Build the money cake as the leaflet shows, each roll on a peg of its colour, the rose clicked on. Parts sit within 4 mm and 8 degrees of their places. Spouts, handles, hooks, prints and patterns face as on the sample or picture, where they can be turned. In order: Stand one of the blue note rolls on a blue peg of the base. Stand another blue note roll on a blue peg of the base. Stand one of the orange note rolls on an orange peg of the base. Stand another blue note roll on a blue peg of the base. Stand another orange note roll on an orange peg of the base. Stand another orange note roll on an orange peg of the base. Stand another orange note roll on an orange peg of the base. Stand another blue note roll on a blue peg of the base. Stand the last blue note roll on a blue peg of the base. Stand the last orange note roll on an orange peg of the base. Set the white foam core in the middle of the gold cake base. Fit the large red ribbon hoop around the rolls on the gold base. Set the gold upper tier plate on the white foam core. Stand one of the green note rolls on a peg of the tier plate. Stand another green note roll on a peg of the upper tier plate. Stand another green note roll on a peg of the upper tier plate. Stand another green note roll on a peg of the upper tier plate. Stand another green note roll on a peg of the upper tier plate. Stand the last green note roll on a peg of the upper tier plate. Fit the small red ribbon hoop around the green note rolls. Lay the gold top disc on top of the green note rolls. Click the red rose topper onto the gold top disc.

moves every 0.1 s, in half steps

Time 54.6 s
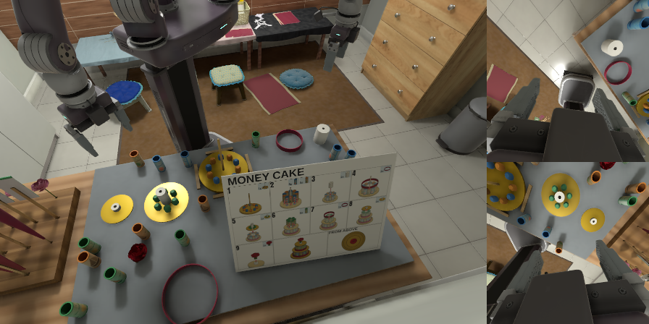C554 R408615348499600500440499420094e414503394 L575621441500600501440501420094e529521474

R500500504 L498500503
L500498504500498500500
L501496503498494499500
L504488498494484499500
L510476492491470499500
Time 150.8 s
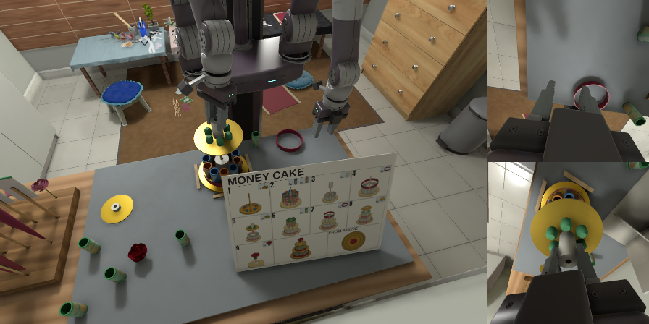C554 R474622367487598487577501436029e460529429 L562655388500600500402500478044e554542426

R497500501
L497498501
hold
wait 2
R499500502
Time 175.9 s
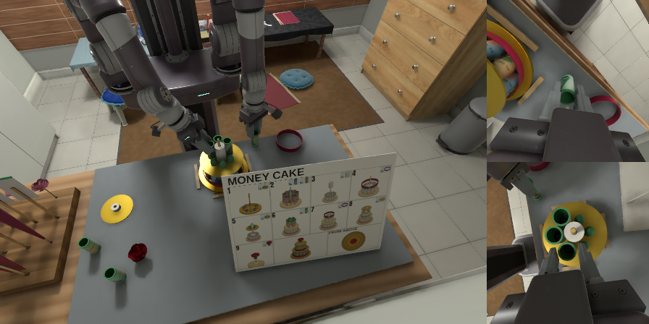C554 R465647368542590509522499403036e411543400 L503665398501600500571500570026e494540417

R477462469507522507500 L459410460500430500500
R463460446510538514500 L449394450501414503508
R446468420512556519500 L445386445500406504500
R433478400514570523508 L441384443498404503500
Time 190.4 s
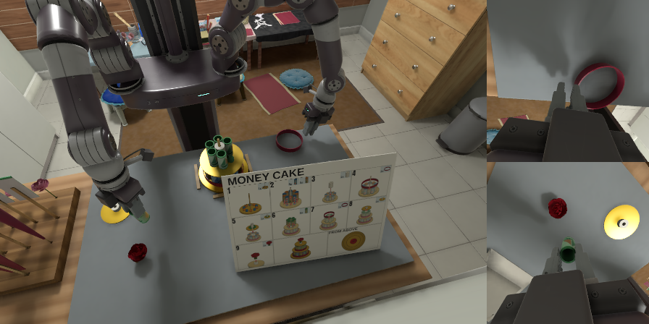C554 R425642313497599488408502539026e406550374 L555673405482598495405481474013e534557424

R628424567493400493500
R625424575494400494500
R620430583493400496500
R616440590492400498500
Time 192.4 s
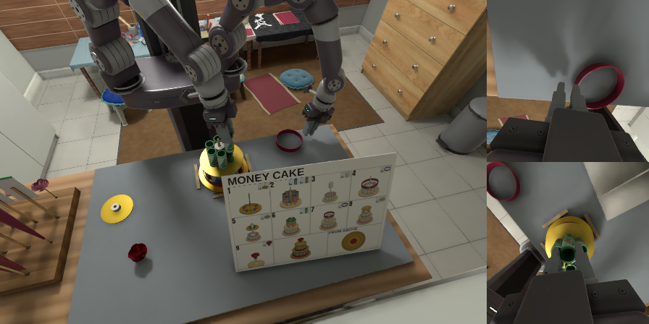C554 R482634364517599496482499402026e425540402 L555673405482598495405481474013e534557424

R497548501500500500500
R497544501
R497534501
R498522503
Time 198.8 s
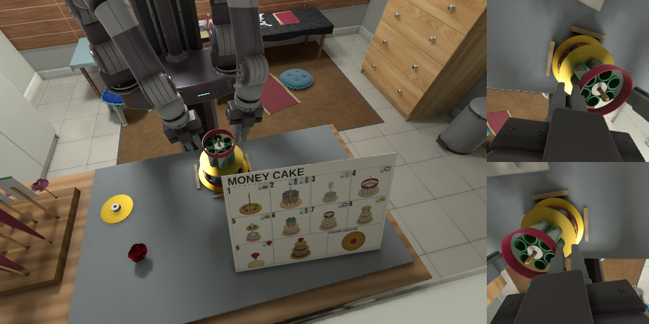C554 R457643362518598504405518473014e415539398 L490642371483598495405482474013e489533418

R499512502 L499512502
R499516502 L499518502
R499532502 L498532503
R499548502 L498546503
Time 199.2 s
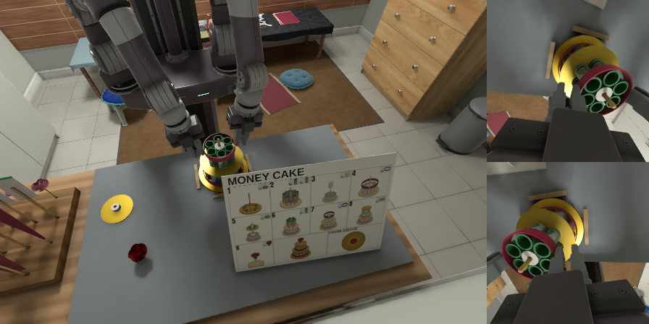C554 R457649362518598504405518473014e416541396 L490647372483598495405482474013e490535415

R499558502 L499556502
R499556502 L499558502
R499540502 L499542502
R498522503 L501522503
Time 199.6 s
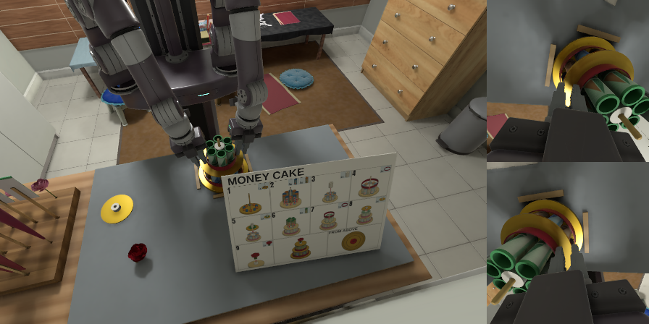C554 R457659361518598505405518473014e420547391 L490658371482598495405482474013e491541408

R494508501 L502506504
R493500500 L504500505
R491498499 L507498504
R489498498 L510498504
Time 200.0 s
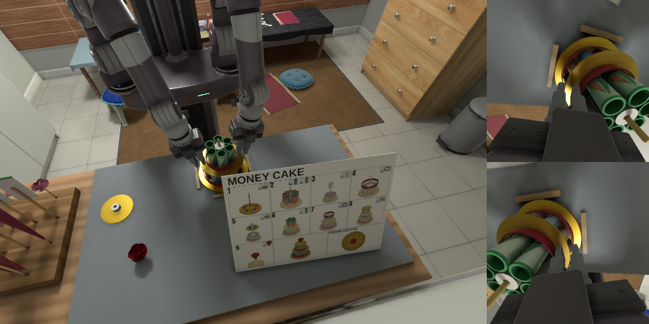C554 R456660361518598504406519473014e420548391 L492659372482598495405482474013e492542408

R488500497 L512496503501498498500
R482502496 L517490506501496498500
R459506486501504503500 L540478511503490495500
R433508475500508507500 L569466517506482490500
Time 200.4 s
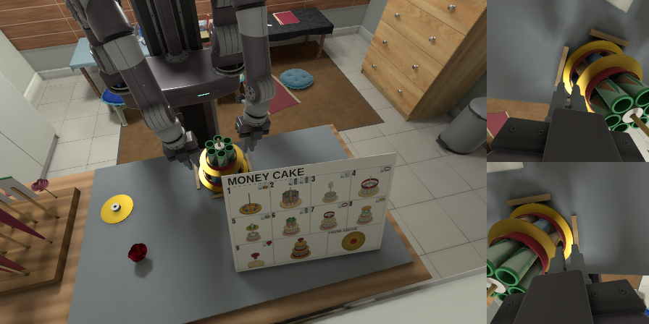C554 R449661359517598504405518475014e418548390 L499655374485599496406485468013e494541410

R407514464499510509500 L596454524507474485500
R388518457499512509500 L610448528508470484531
R378518453498514511500 L605452527507472485500
R375518451497514512528 L590458522507478485500
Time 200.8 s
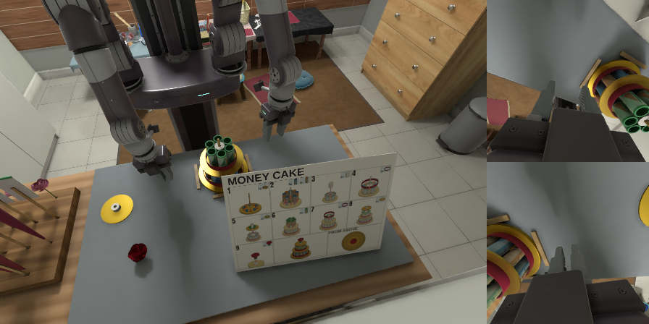C554 R427664349511599503402512483014e408549383 L520646379495600498414495450044e500535417

R376520449497512512500 L557472514505486489500
R374520448497512512500 L528484508502492492500
R375520451497514512500 L511494505
R378518453497514512500
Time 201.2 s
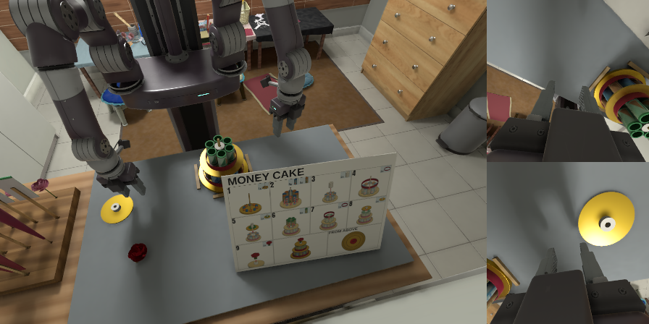C554 R404668339505600501401505491042e396553376 L526643381499600500416499445044e501534419

R393516460498512511500
R417512467498508508500
R447506479499506506500
R471500489
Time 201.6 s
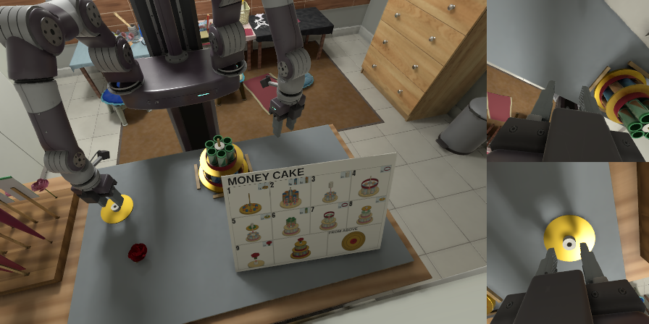C554 R386671332500600501400500498042e388557371 L526643381500600500416500445044e501534419

R488498497498502503500
hold
R500498500
L499498502
hold
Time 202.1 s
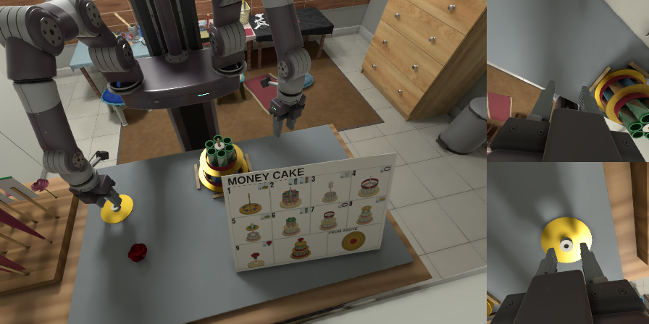C554 R385671332499600500400499499042e387557371 L526643381500600500416500446044e501534419

hold
hold
L501500503
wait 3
R502510501
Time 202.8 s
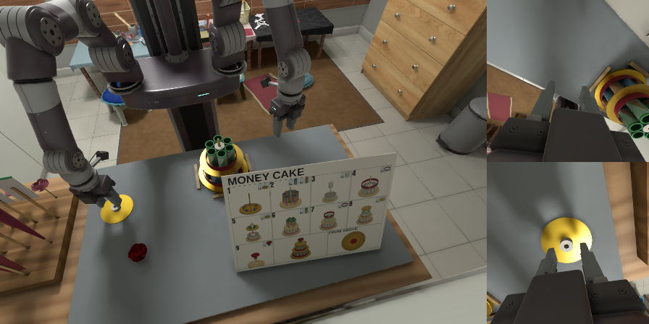C554 R385671332499600500400499499042e387557371 L526643381500600500416500445044e501534419

R503522502
R503532502
R502532501
R502524501
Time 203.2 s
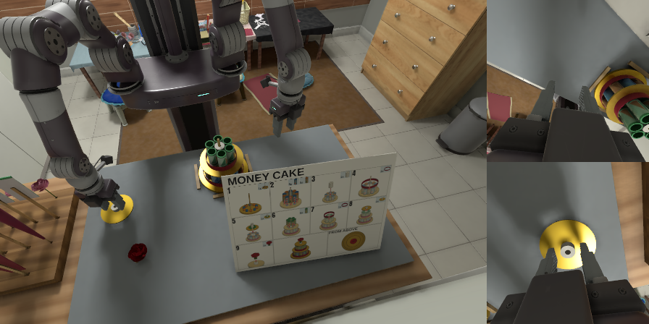C554 R386677331499600500400499499042e388561368 L526643381500600500416500445044e501534419

R501512503499500502478
R499504502
R499500502 L501498503
hold
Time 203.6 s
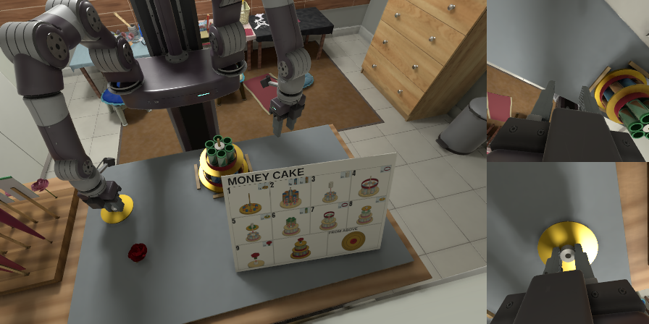C554 R386679331498600500400498499025e388562368 L526643381500600500416500445044e501534419

R499498502
R499494502500500500495
R501486503
R505468503
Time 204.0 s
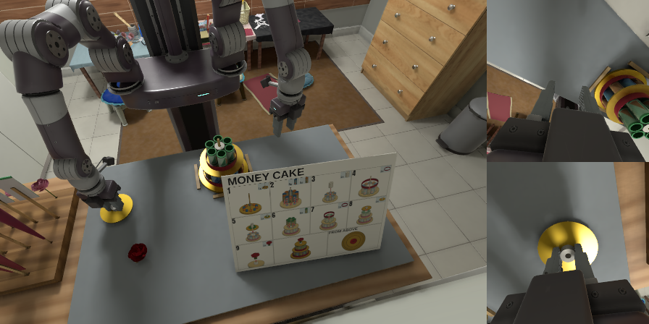C554 R386677332498600500400498499025e388562368 L526643381500600500416500445044e501534419

R515446507
R539426517500498500500
R566412527
R596406538501498498500
